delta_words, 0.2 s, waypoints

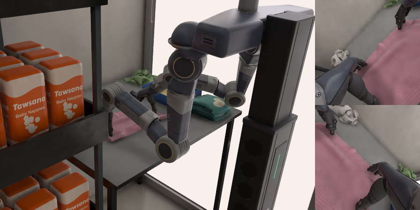R -18 747 1477, 0 100 1, -84 -1 54, 96, tips 15 -12 123, 21 103 125, 4 109 125, -13 104 122, -28 101 104. L -182 747 1301, -1 100 1, 55 1 -83, 96, tips 15 15 121, 21 -105 124, 4 -110 124, -13 -104 122, -27 -99 105. Base. Camera 1560, 2 44 90, 100 -6 0

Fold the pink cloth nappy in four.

R right 3 down 3 near 2 tipright 1t500499500i500504499m500502500r500503500l500503498 L right 2 down 3 near 2 tipaway 0t500501500i500499500m500497500r500497500l499496497 B500500500
